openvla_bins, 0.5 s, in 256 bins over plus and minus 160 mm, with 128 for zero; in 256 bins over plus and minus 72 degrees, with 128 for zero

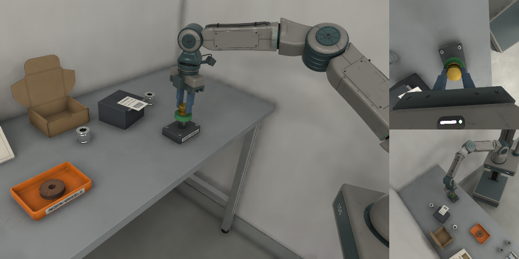R -34 -75 966, -12 83 54, 67 47 -58, 34. Camera 575, 12 -83 -54

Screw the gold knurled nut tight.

127 128 128 117 212 183 0
